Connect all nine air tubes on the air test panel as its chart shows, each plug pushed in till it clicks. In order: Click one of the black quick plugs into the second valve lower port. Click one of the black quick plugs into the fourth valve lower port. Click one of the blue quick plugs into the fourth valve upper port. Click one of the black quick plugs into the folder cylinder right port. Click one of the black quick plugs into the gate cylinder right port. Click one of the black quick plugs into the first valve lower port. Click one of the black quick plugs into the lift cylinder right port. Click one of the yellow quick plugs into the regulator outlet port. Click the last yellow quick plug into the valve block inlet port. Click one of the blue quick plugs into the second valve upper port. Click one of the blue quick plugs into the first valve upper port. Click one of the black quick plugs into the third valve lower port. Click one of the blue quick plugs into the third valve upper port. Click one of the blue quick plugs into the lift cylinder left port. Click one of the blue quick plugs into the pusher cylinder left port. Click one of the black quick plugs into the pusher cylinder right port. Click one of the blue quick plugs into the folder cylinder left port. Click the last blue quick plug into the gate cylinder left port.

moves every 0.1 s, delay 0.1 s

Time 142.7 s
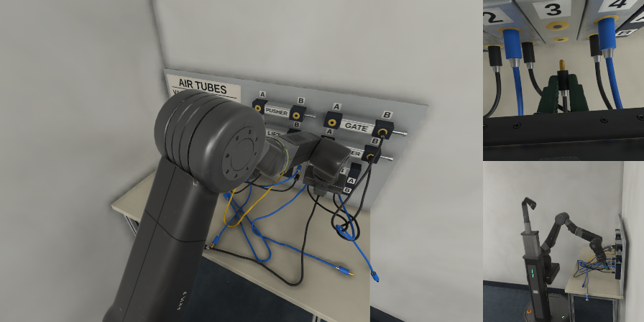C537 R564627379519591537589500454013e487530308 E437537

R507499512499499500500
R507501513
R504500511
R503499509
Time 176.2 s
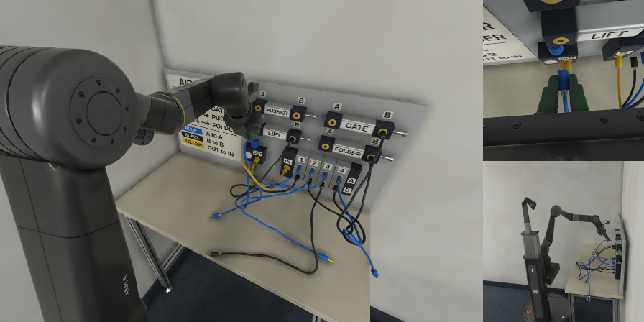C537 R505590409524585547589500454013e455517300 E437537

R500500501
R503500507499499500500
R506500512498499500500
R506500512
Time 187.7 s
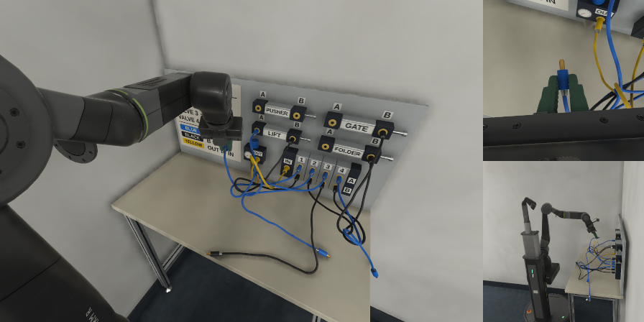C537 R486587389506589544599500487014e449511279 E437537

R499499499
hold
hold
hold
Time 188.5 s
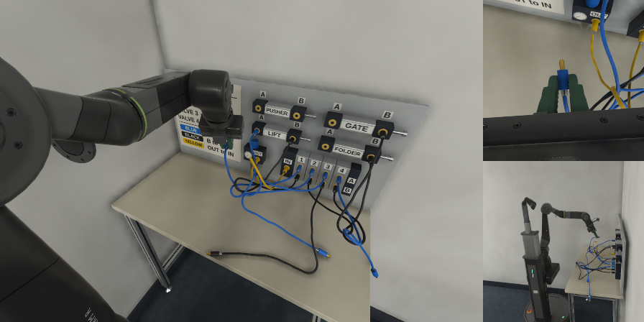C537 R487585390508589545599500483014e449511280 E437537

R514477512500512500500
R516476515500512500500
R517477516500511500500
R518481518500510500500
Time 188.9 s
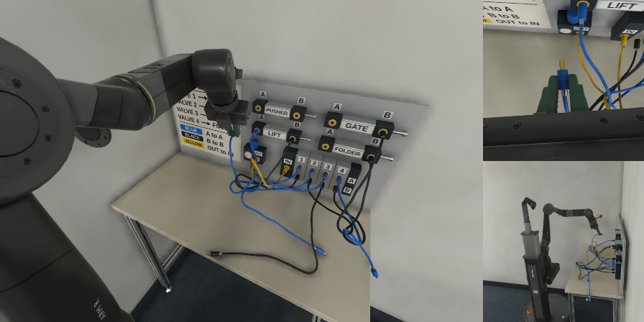C537 R493576395514589543595500468014e450512285 E437537

R518484520500508499500
R518489521500506499500
R516494520500504500500
R513497517
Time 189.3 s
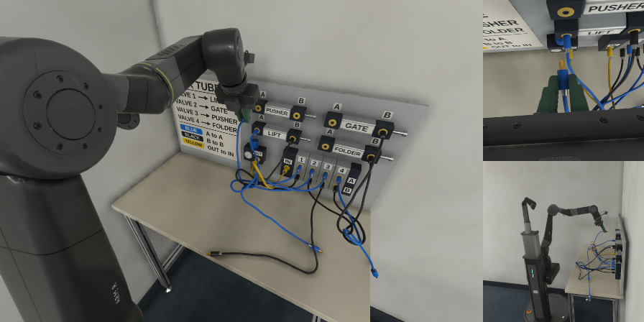C537 R501570404520589540590500457014e453515295 E437537

R509498512
R504498506
hold
hold
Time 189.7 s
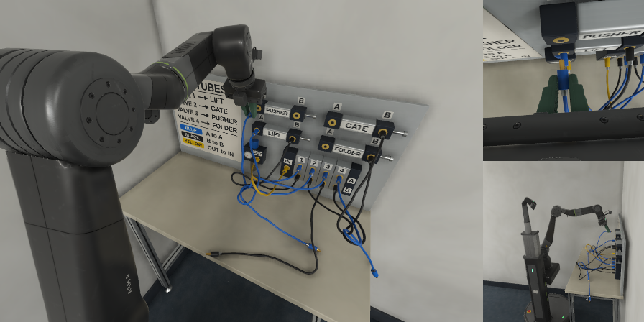C537 R505569410520589540589500455014e456518301 E437537

hold
hold
hold
hold
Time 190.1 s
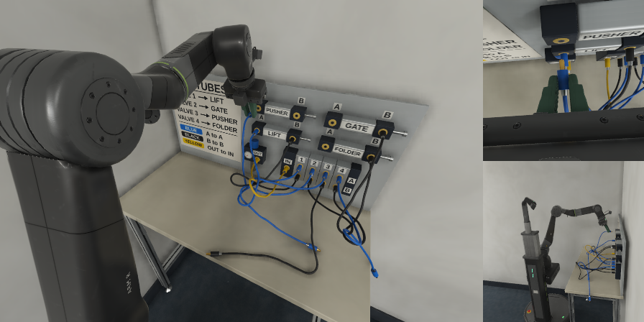C537 R505569410520589540589500455014e456518301 E437537

hold
hold
hold
R503500505500501500500
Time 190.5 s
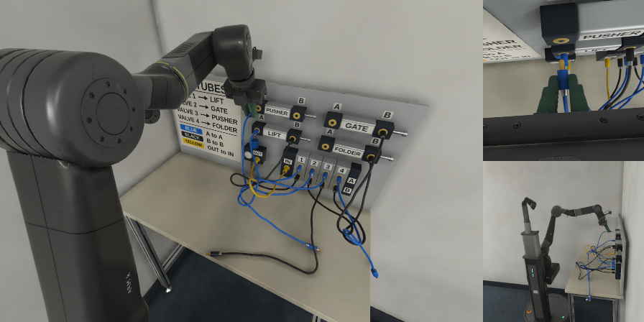C537 R505569410520589540589500455014e456518301 E437537

R506500511
R506500512
R505499509
R504499508
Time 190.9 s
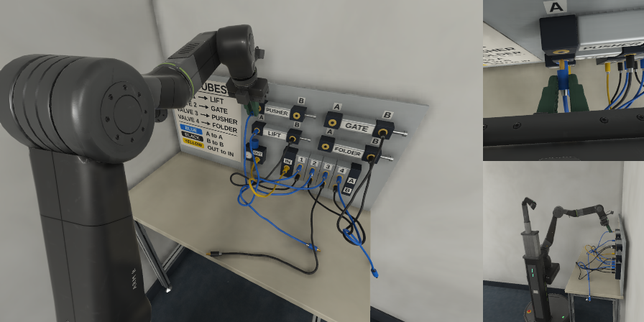C537 R507569413520589540589500454014e457520305 E437537

R504499509501500500500
R505499511
R507499514
R505499510
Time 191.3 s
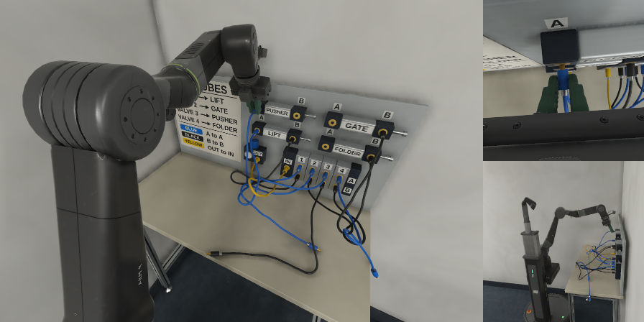C537 R509569417520589540589500454014e459522310 E437537

R503500507
hold
hold
R500500501
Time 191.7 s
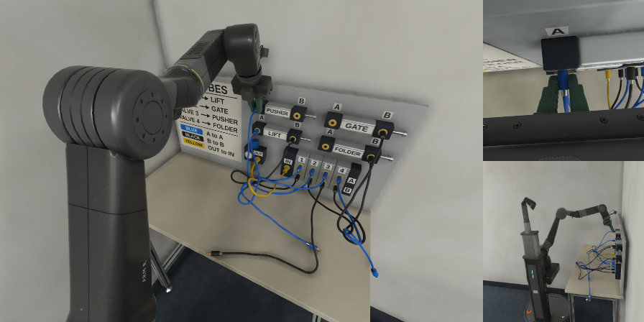C537 R510569419520590539589500455014e460524313 E437537

R498500497
R498500496
hold
hold
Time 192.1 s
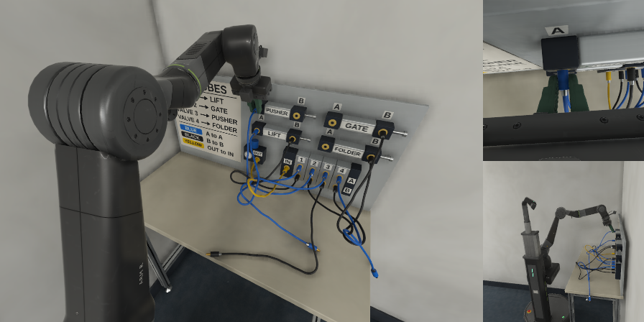C537 R509569418521589541589500455014e459522310 E437537

R498499497499500500519
hold
hold
hold
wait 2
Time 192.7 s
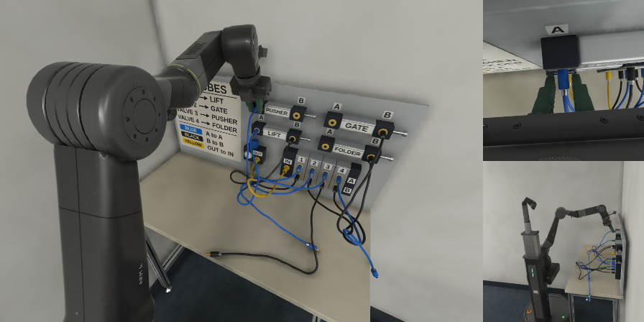C537 R509569417521589541589500455032e458522309 E437537

R497494495500498500500
R493483488500493500500
R487472477500488500500
R481466465500482500500
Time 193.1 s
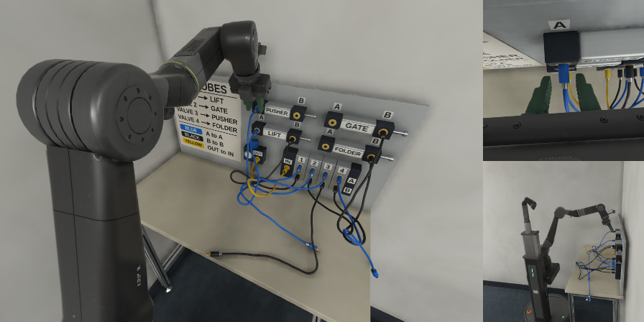C537 R508566415519589541591500459033e458521307 E437537

R477471454500479500500
R476483446499479500500
R475494444499479500500
R474499443499479500500
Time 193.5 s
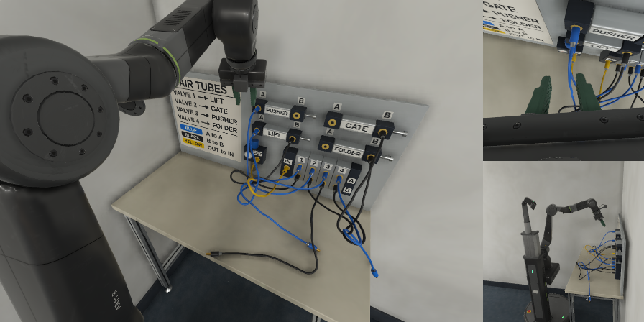C537 R499555397507589545599500486033e454513288 E437537

R474502442499479500500
R475503441499478500500
R475507441499477500500
R476513442498476500500
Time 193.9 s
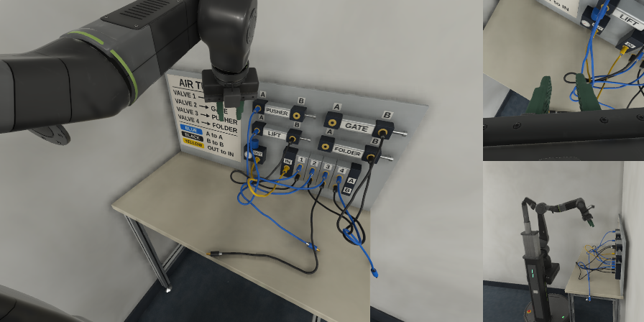C537 R488555373493589545598499518033e448509265 E437537

R478523446498473500500
R482533451499471500500
R487544459499471500500
R492552469498472500500
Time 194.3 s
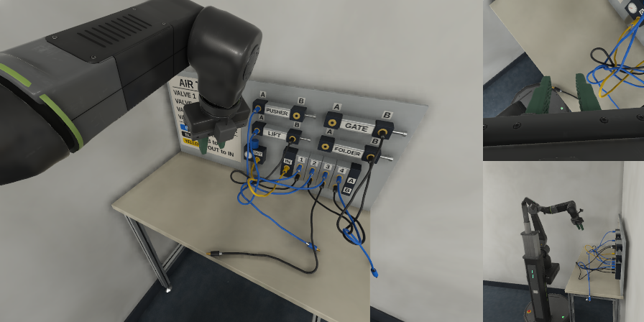C537 R479565350477590538584499554033e441509250 E437537

R497558481498473500500
R501560490499475500500
R504561494499476499500
R506561496500477499500
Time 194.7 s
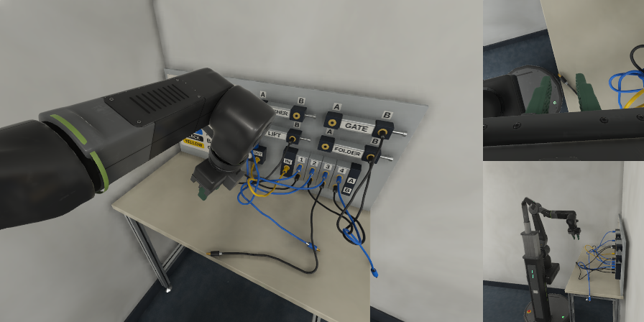C537 R478589341464590525556500583033e444508256 E437537

R505561497500478499500
R505560498500478499500
R504558498500478499500
R503555497500479499500
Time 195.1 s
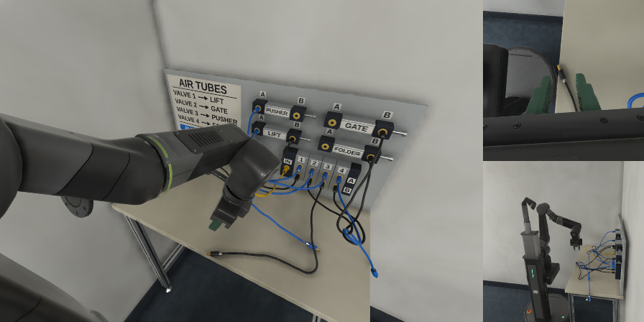C537 R480615339458590511525500597033e454510274 E437537

R501547497500482499500
R500536498500486499500
R499522499501491499500
R499509499
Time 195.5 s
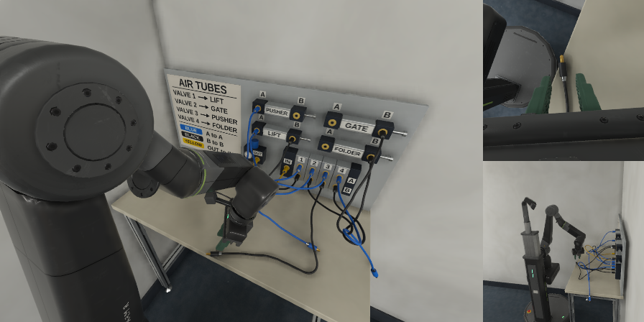C537 R481636338457590499498500600033e463515291 E437537

R499501499500499499500
hold
hold
R500500499
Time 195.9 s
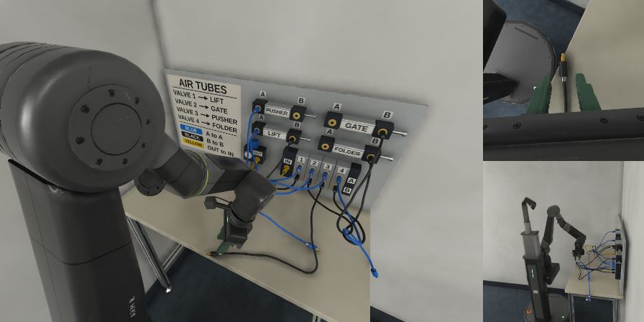C537 R481638338458591498494500600033e464516293 E437537

R499501499
R495506499500501500500
R491512498500502500500
R490519498500503500500
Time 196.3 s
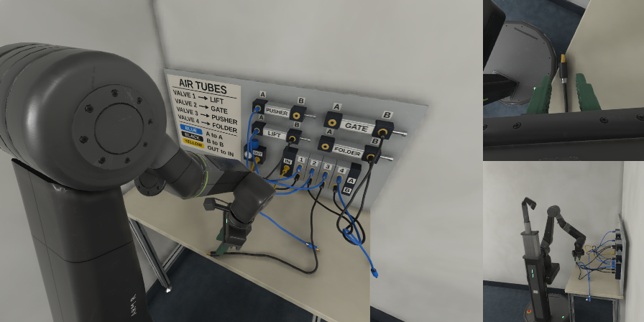C537 R480640338458591498495500600033e464516294 E437537

R490523498
R493522499
R496516500
R498508499
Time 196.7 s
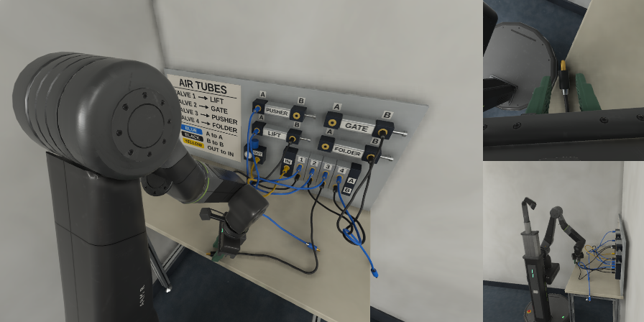C537 R477650338458591499497500600033e466518299 E437537

hold
R500500499
hold
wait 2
R499500500500500500468
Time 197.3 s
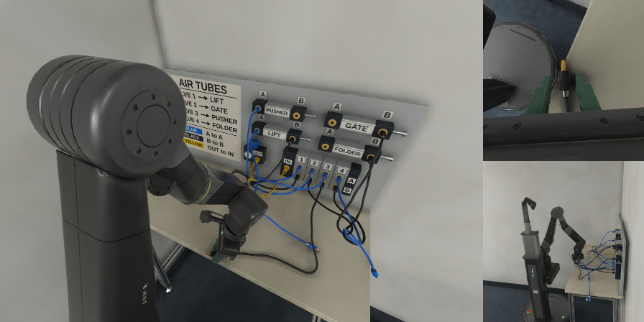C537 R477651338458591499497500600033e466519301 E437537

hold
hold
hold
hold
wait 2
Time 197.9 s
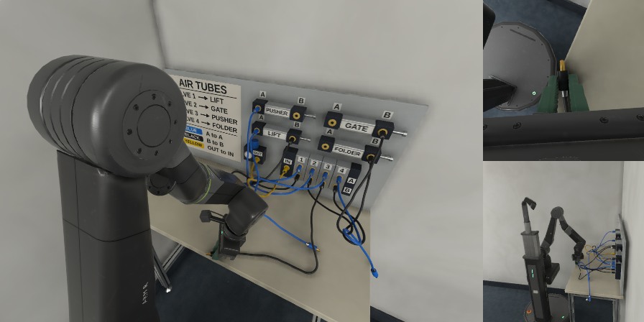C537 R477651338458591499497500600014e466519301 E437537

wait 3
R500487499500501500500
R503473500500502500500
R510461502500504499500
R517454504500506500500
R522450505500508500500
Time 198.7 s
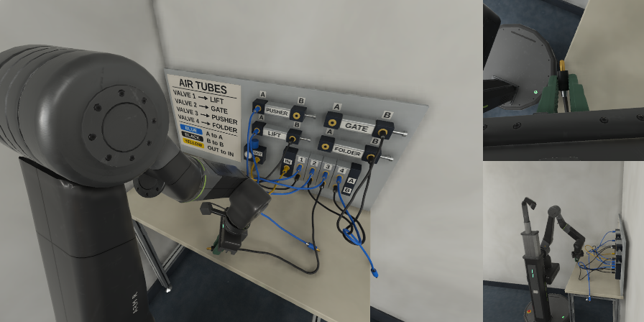C537 R479641338458591500501500600014e463516293 E437537

R523450505500510500500
R523451507500512500500
R524452509500514500500
R525453511500518500500
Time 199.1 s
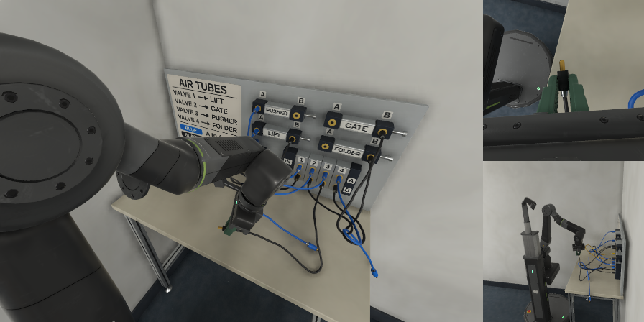C537 R489620341459591507515500599014e460512282 E437537

R525453513500522500500
R525453515500526500500
R526454517500528500500
R526455517500529500500
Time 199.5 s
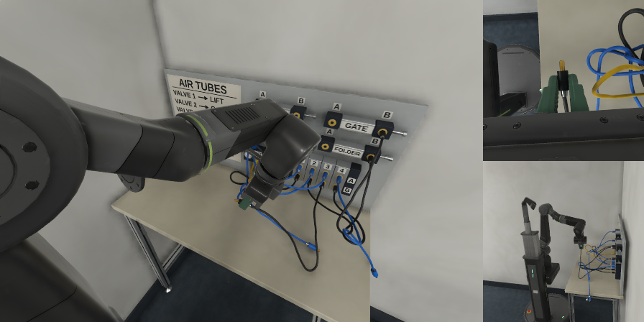C537 R500599346463591519546500589014e458511276 E437537

R526456517501530500500
R525459518501530500500
R524464520500529500500
R521471522500529500500
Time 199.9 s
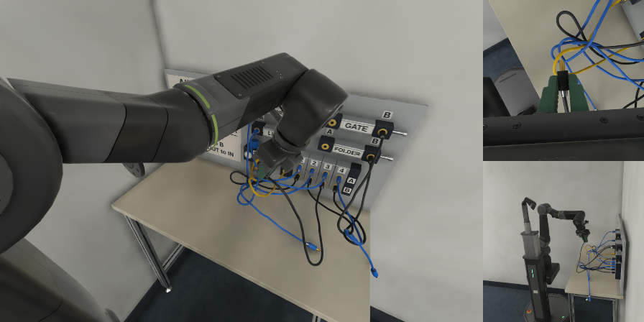C537 R512581354474591534580500561014e457510274 E437537

R518476525500530499500
R515482526500530499500
R513487528500530500500
R512490529500530500500
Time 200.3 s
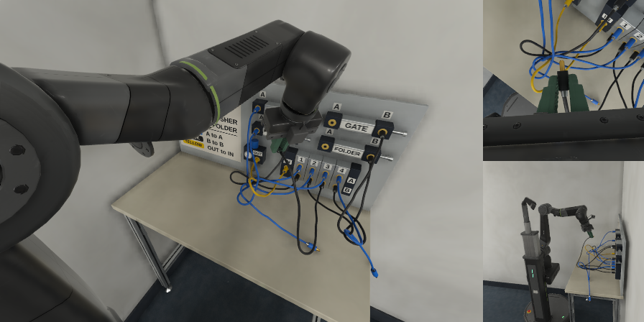C537 R520570365491591540598500521014e458511276 E437537

R512491529500530499500
R512491529501530499500
R512492530501528500500
R515498533500522500500
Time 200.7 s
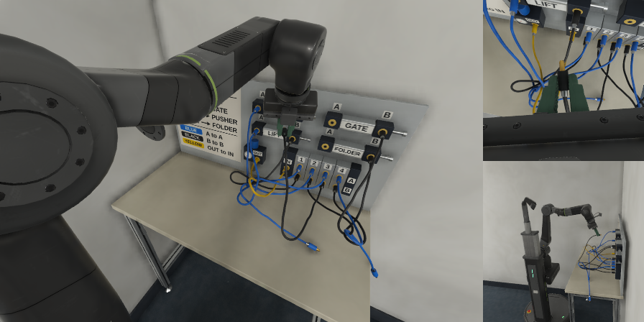C537 R526566377510591540597500476014e460512283 E437537

R517506536500514500500
R515510531501507500500
R511508522
R505503510
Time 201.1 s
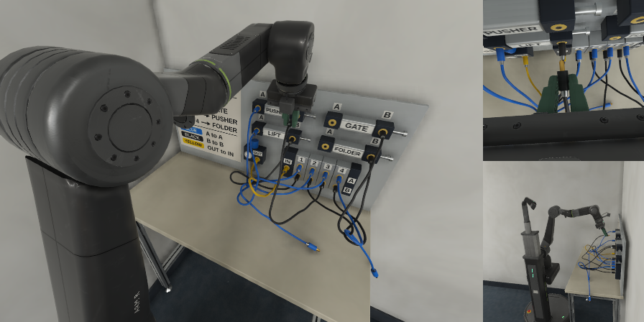C537 R533568391519591537589500455014e465517296 E437537

R500501503
hold
hold
R499499499
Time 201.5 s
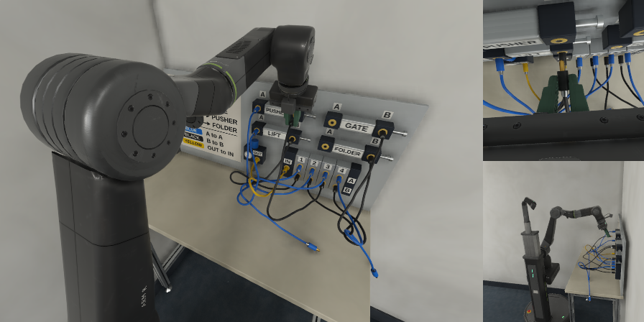C537 R535569395519591537589500454014e467519299 E437537

R500499502499500500500
R503499509499501500500
R504500513499502500500
R504500512
R503499508
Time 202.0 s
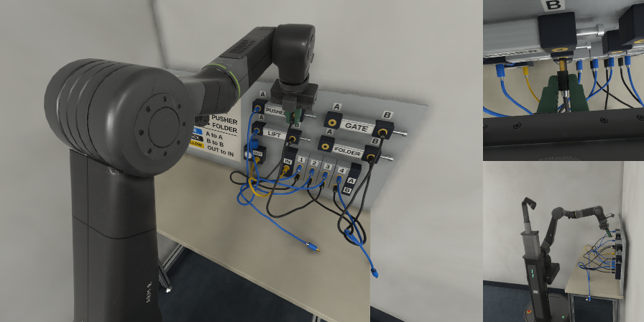C537 R536569398519591536588500453014e468521303 E437537

R503499506
R502499505
hold
hold
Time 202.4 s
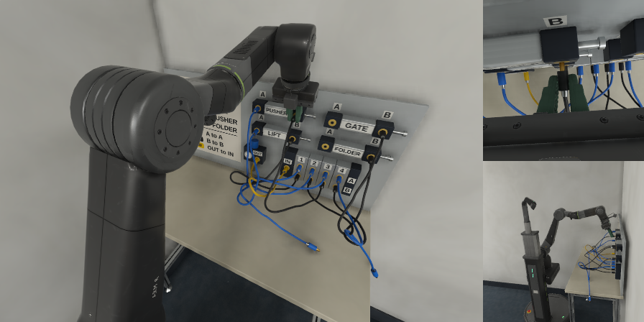C537 R538569401519591536588500453014e470523307 E437537

hold
R503499508
R507499515501499499500
R506499513
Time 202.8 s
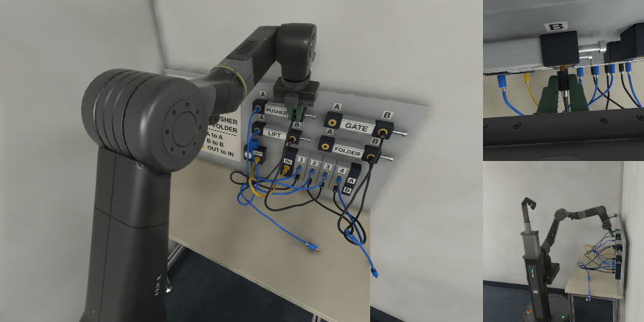C537 R539569403519592535588500453014e471524309 E437537

R504499508502500499500
hold
hold
R500499502
R498500498
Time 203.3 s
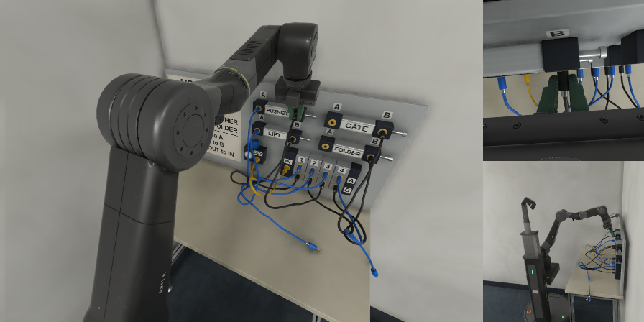C537 R540569404518592535589500454014e473526312 E437537

R498499497
R498499497
hold
hold
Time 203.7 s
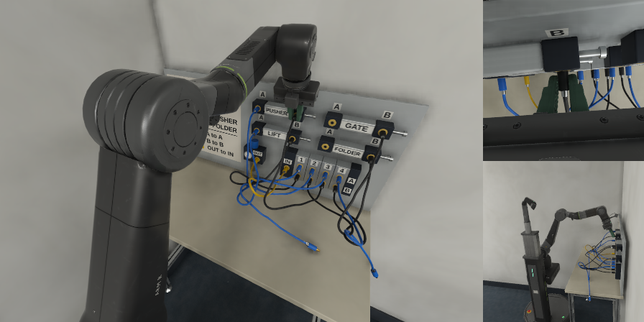C537 R539569403520591537589500453014e471524308 E437537

R498499497499500500519
hold
hold
R498499498500500500500
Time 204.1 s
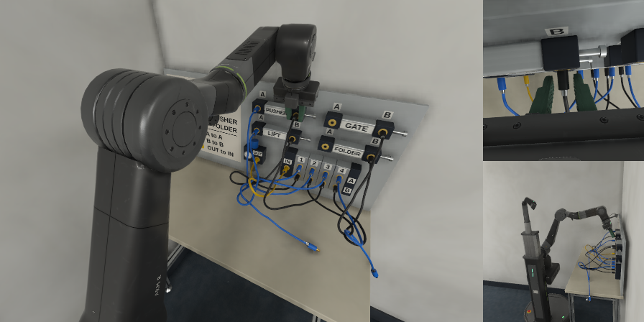C537 R539569403520591536589500454033e471524308 E437537

R497493496
R493482489
R491471476500501500500
R490464464500502500500
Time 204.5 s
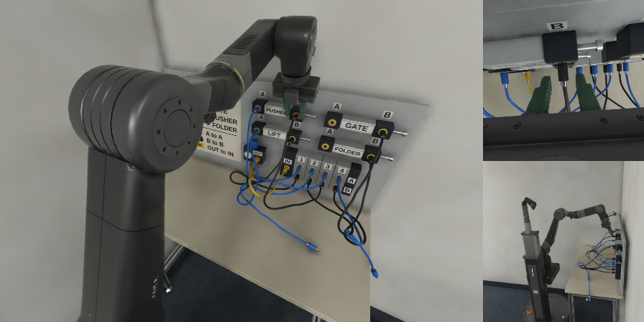C537 R537564400520591536588500453033e470523306 E437537

R496467453499504501500
R505479445498507501500
R514491442497510502500
R517496440497511502500
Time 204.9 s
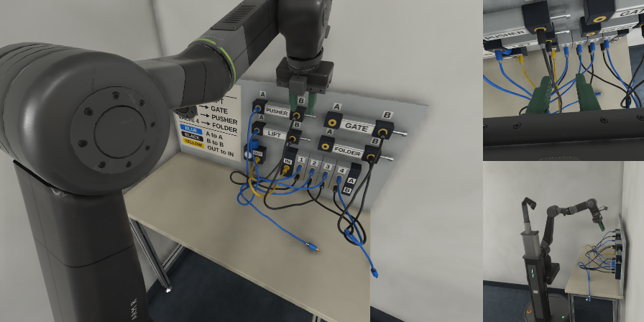C537 R537553379521592534585500447033e465516293 E437537

R519499440497511502500
R519500440497511502500
R521502442497512502500
R523506443497514502500
